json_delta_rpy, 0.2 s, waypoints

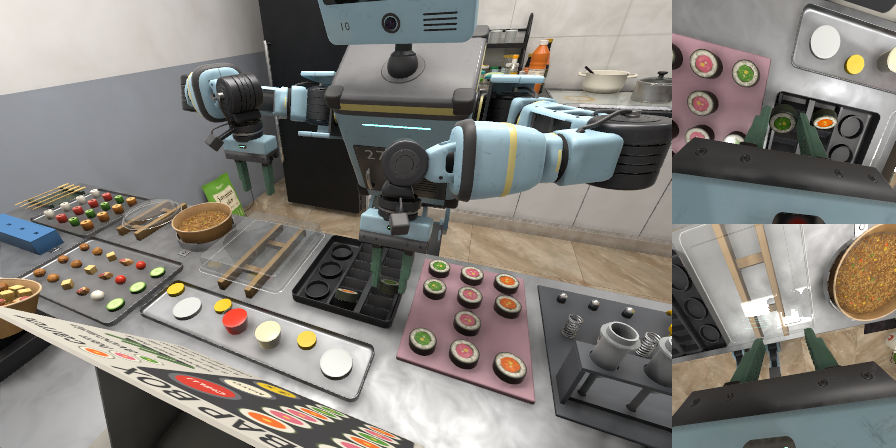R 412 -261 953, 1 0 -100, 0 -100 0, 56. L 543 93 886, 28 1 -96, 1 -100 0, 37. Base. Camera 948 187 1273, -76 -36 -54, -40 92 -5

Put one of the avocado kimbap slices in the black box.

{"right": {"position": {"x": 0.0, "y": -0.1, "z": 0.0}, "rotation": {"roll": 0.1, "pitch": 0.0, "yaw": 0.3}}, "left": {"position": {"x": 2.2, "y": -20.4, "z": 6.3}, "rotation": {"roll": -0.2, "pitch": -8.4, "yaw": -0.2}, "grip": 0.31}, "base": {"forward": -0.2, "left": 0.5, "turn_left": 0.0}}
